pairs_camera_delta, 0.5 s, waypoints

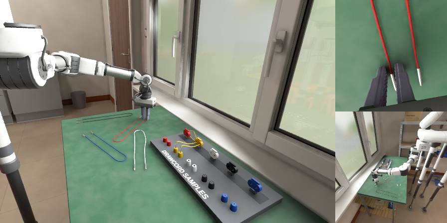R -126 35 1091, -4 93 37, -94 -15 30, 14. Base. Camera 452, 3 -93 -37

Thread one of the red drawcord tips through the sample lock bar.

position x=+0 y=+0 z=+0 grip=-14
